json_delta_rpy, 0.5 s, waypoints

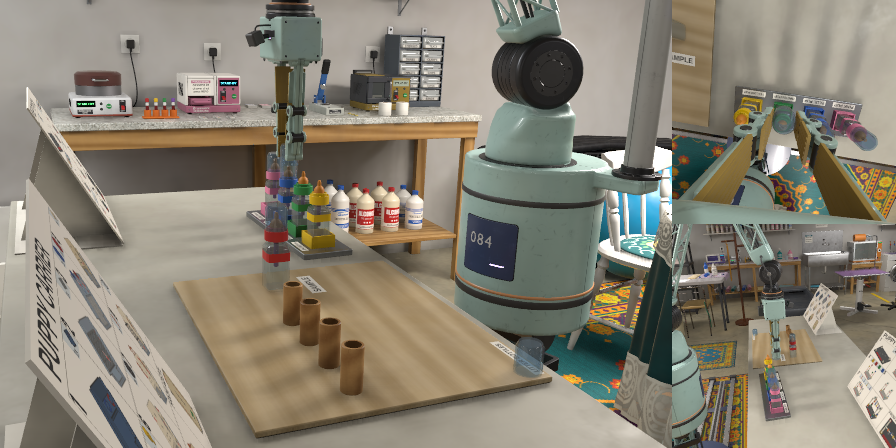R 451 -259 192, -1 0 -100, -28 -96 0, 34. Base. Camera 1316 834 418, -65 -71 -26, -75 67 3

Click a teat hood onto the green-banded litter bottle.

{"arm": {"position": {"x": -29.1, "y": 8.6, "z": -17.1}, "rotation": {"roll": -0.1, "pitch": -0.2, "yaw": 0.0}, "grip": 0.00}, "base": {"forward": 0.1, "left": -0.1, "turn_left": 0.0}}
